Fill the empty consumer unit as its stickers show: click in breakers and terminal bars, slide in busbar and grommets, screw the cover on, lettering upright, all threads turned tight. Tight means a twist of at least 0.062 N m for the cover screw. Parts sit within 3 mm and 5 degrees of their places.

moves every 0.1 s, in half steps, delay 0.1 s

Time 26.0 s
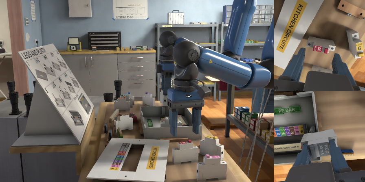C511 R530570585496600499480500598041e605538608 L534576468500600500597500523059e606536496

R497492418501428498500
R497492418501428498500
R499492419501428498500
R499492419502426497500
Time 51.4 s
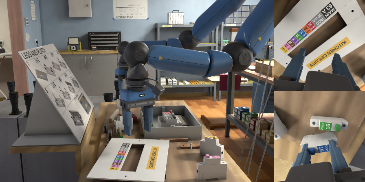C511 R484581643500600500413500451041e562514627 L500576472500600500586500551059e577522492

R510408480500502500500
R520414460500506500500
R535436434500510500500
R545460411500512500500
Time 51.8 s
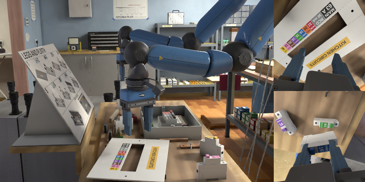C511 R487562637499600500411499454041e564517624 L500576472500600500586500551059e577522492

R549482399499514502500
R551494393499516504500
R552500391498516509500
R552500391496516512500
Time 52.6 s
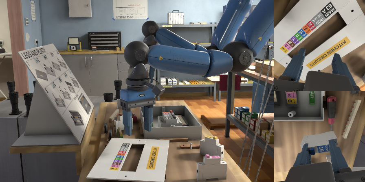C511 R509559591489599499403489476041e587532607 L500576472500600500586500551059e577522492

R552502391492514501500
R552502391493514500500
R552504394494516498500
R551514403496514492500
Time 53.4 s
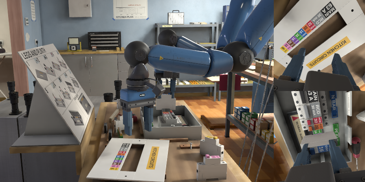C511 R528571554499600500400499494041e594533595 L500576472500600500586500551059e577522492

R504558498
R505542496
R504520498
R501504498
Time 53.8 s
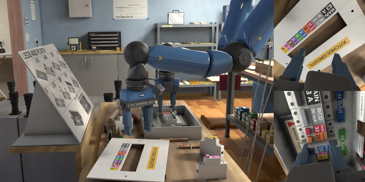C511 R529583553500600500400500495041e596534596 L500576472500600500586500551059e577522492

hold
hold
hold
hold
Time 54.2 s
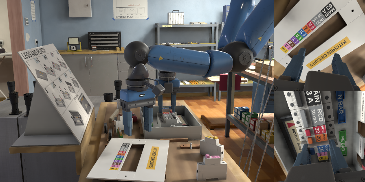C511 R529583553500600500400500495041e596534596 L500576472500600500586500551059e577522492

R502496501
hold
hold
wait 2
R504500498
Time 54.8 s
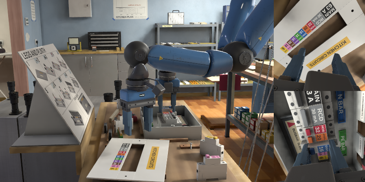C511 R529582553500600500400500495041e596534596 L500576472500600500586500551059e577522492

R505504496501500498500
R504508498
R500510500
R500512500
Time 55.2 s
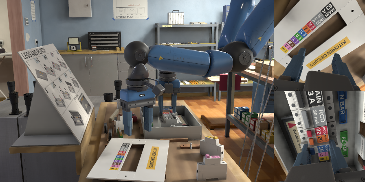C511 R529584553500600500400500495041e596534595 L500576472500600500586500551059e577522492

R500514500
R502518501
R502522501
R502526501
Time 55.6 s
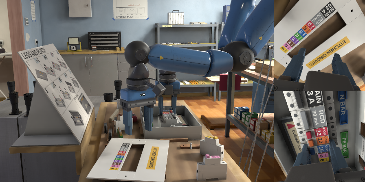C511 R529585553500600500400500495041e596533595 L500575472500600500586500551059e577522492

R502532501
R502530501
R502532501
hold
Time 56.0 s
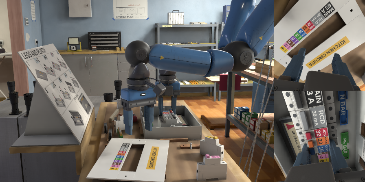C511 R529586553500600500400500495041e596533595 L500575473500600500586501551059e577522492

hold
R502524501
R502518501500500500511
R502508501
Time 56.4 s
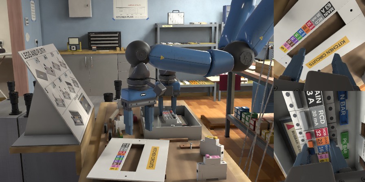C511 R529586553500600500400500495041e596533595 L500575473500600500586500551059e577522492

R502502501
R500500500
hold
hold
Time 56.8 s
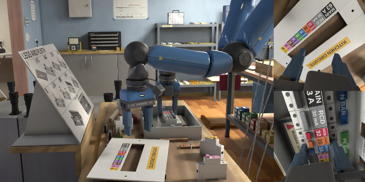C511 R529586553500600500400500495052e596534596 L500576472500600500586500551059e577522492

hold
hold
R500496500
R500482503
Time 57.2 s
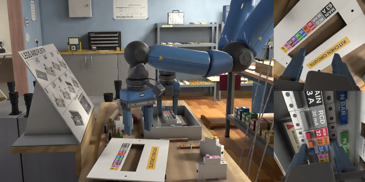C511 R529585553500600500400500495052e596534596 L500576472500600500586500551059e577522492

R498464506
R485450524500498500500
R471446548500496500507
R455466573500496500500
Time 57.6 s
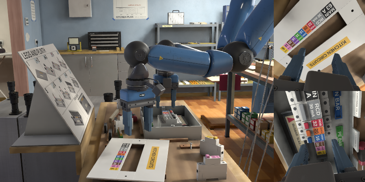C511 R527577557500600500400500494052e595533596 L500576472500600500586500551059e577522492

R443490592501494498500
R439500601501492498500
R439502601502494501500
R439504601502494501500
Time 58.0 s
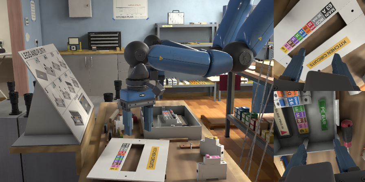C511 R514574577500600500401500489059e589532601 L500576472500600500586500551059e577522492

R439502601502492501500
R440502600500494500500
R440504600500494500500
R437502603502494501500
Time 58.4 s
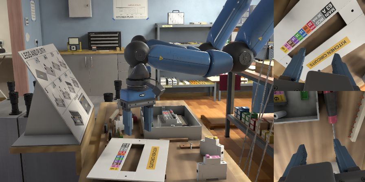C511 R500575600501600500401501484059e580528608 L500576472500600500586500551059e577522492

R439502601502494501500
R443502592502494501500
R450502580502494501500
R463500559
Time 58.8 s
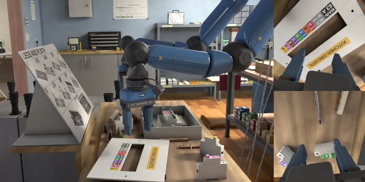C511 R487576622501600500402501479059e568521616 L500576472500600500586500551059e577522492

R476498542500498503500
R487498520
hold
R501500498500500500500
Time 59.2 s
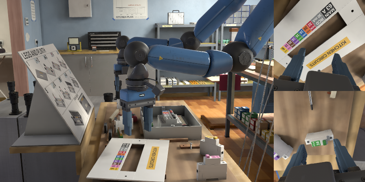C511 R483576630500600500402500478059e562515620 L500576472500600500586500551059e577522492

hold
hold
R501510498
R501524498500498500500
R503536500
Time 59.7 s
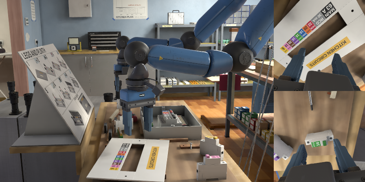C511 R483577629500600500402500478059e563515620 L500576472500600500586500551059e577522492

R503542500500498500460
R503538500500498500460
R500528500500500500460
R500514500500500500460
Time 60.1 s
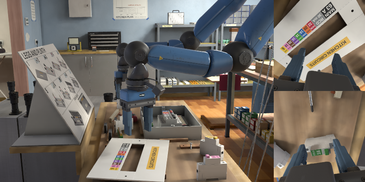C511 R483585629500600500403500476051e562515620 L500576472500600500586500551059e577522492

R503506500500500500490
R500506500500500500490
R500506500500500500490
hold
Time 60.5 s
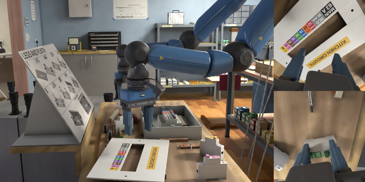C511 R483586629500600500403500476041e561514620 L500576472500600500586500551059e577522492

hold
hold
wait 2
R501488498500502500500
R502468497500506500500
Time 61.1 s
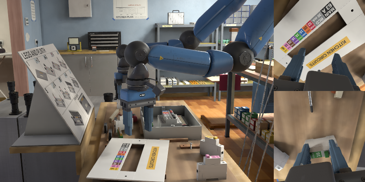C511 R483586629500600500403500476041e561514620 L500576472500600500586500551059e577522492

R509442484500520500500
R520430470500540500500
R530448457500558500500
R536472449500568500500
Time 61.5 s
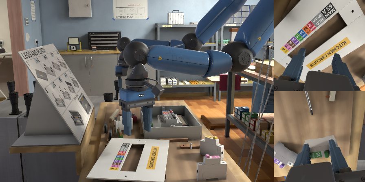C511 R485576626500600500400500493041e565518618 L500576472500600500586500551059e577522492

R537488445500572500500
R534492445500574500500
R533494447498576499500
R534494448498574499500
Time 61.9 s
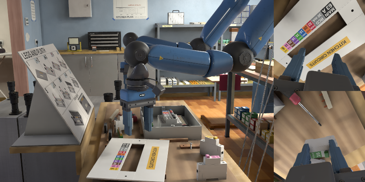C511 R493572614500600501411499546041e572524613 L500576472500600500586500551059e577522492

R535494447500574500500
R537494445500576500500
R537492445500574500500
R535492447500574500500
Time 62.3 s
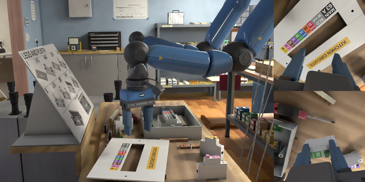C511 R500570602500600500451500587041e579528609 L500576472500600500586500551059e577522492

R535494447498574499500
R533494447498574499500
R535494447500576500500
R535494447500576500500
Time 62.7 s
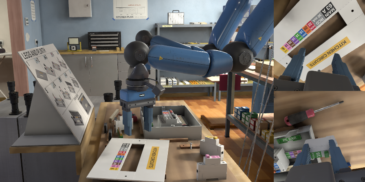C511 R508569590500600500505500600041e584530605 L500576472500600500586500551059e577522492

R535492447500574500500
R535492447500574500500
R534494445499574502500
R534494445496574502500
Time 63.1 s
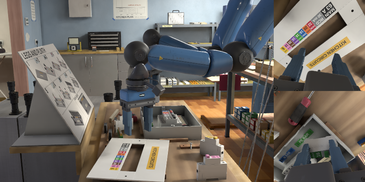C511 R516568577500600501559500581041e589532601 L500576472500600500586500551059e577522492

R534492448496576502500
R534494448496576502500
R534504448498572499500
R532518454501564496500
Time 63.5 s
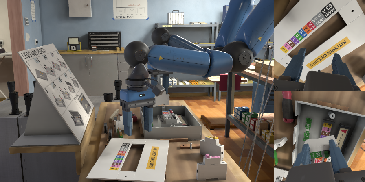C511 R523567565498600499593502536041e593533599 L500576472500600500586500551059e577522492

R520542470501540496500
R510562487
R504558495
R502542497
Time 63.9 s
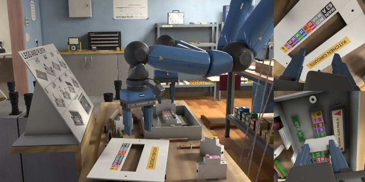C511 R528576558500600500600500505041e596534597 L500576472500600500586500551059e577522492

R503522500
hold
hold
hold
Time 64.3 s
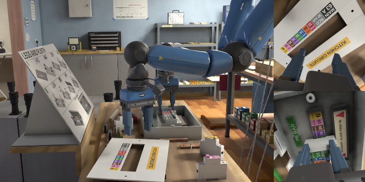C511 R528582558500600500600500505041e597534598 L500576472500600500586500551059e577522492

hold
R501498498
R504500498502500501500
R504506498
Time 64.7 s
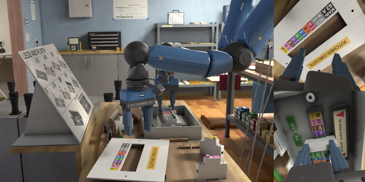C511 R529582558500600500600500505041e597534598 L500576472500600500586500551059e577522492

R503510500
R500512500
R500512500
R500514500
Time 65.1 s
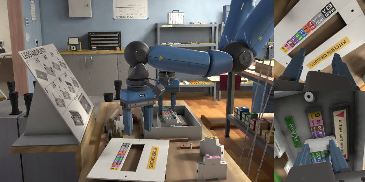C511 R529584558500600500600500505041e598534598 L500576472500600500586500551059e577522492

R500520500
R502524501
R502528501
R502530501
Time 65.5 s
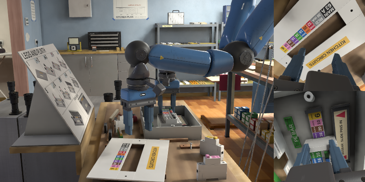C511 R529585558499600500600501505041e597534598 L500575472500600500586500551059e577522492

R503530500
hold
hold
hold
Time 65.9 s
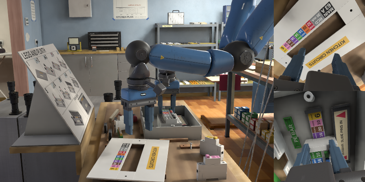C511 R529585558499600500600501505041e597534598 L501575473500600500586501551059e577522492

R502522501
R502514501501500498511
R502506501
R502500501
